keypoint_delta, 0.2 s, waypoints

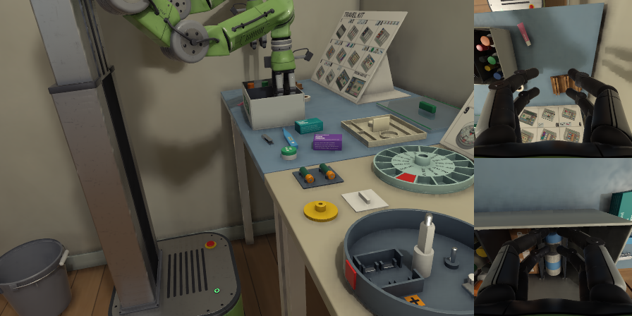R 115 289 1037, 0 100 0, 8 0 -100, 10, tips 18 -13 146, 18 13 146, -18 13 147, -18 -12 146. L 63 152 1347, 0 100 -1, -7 1 100, 45, tips 19 30 147, 18 -30 146, -18 -31 146, -18 31 147. Base. Camera 1147, -4 41 91, 99 11 0

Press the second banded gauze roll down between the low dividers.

R500504499500500495500500504t501501500i500499501m500500500r500499500 L501500499499500497499501506t500499500i500500500m500500500r500500500 B500500500
